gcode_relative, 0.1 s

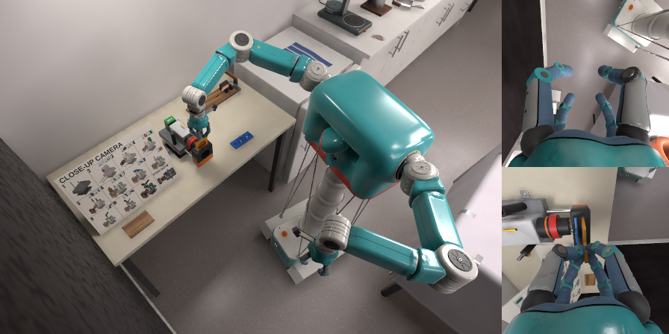R 509 -381 1038, -1 4 -100, 53 85 3, 3, tips 0 -7 122, 9 0 122, 0 9 123, -8 0 122. L 442 301 1131, 0 0 -100, -29 -96 0, 53, tips 0 33 123, 33 0 123, 0 -33 123, -33 0 123. Base. Camera 800 433 2064, -32 -46 -83, -86 51 4

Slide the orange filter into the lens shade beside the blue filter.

T1 G91 G1 X-0.2 Y0.0 Z-8.0 A0.0 B0.0 C0.0 S0.0
T2 G91 G1 X0.0 Y0.0 Z0.0 A0.0 B0.0 C0.0 S53.0
